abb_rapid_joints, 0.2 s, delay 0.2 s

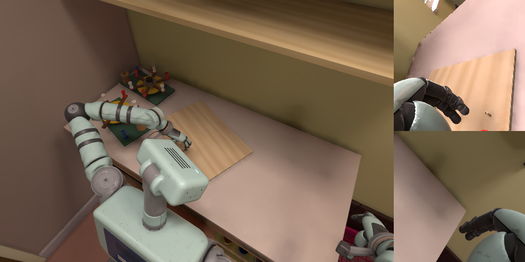R joints -66 89 133 104 156 -124 59, 324 -457 332, 0 0 -100, 100 0 0, 81, tips 13 -10 103, 18 89 104, 3 90 105. L joints 115 93 -87 133 121 -52 12, 441 157 87, 0 0 -100, -44 90 0, 33, tips 13 -17 105, 20 -62 106, 5 -62 105. Torso joints 112. Base. Camera 25 -220 919, 51 35 -79, 53 -84 -3
T_ROB_R: MoveAbsJ [-65.6,88.6,133.2,103.6,155.6,-123.6,58.9], vmax, fine, tool0;
T_ROB_R: g_MoveTo 80.6;
T_ROB_R: Set_thumb [12.6,-10.3,103.3];
T_ROB_R: Set_index [17.8,89.0,104.3];
T_ROB_R: Set_middle [3.4,89.6,105.3];
T_ROB_L: MoveAbsJ [114.7,93.1,-86.6,133.2,120.7,-52.2,12.2], vmax, fine, tool0;
T_ROB_L: g_MoveTo 32.9;
T_ROB_L: Set_thumb [12.8,-16.7,105.0];
T_ROB_L: Set_index [20.4,-62.3,105.5];
T_ROB_L: Set_middle [5.0,-62.0,105.0];
Set_torso [111.8];
Set_base [0.0,0.0,0.0];

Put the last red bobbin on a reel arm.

T_ROB_L: MoveAbsJ [114.6,93.3,-86.6,133.0,120.9,-52.2,11.7], vmax, fine, tool0;
T_ROB_L: g_MoveTo 33.0;
T_ROB_L: Set_thumb [12.9,-17.1,105.0];
T_ROB_L: Set_middle [5.0,-62.4,104.9];
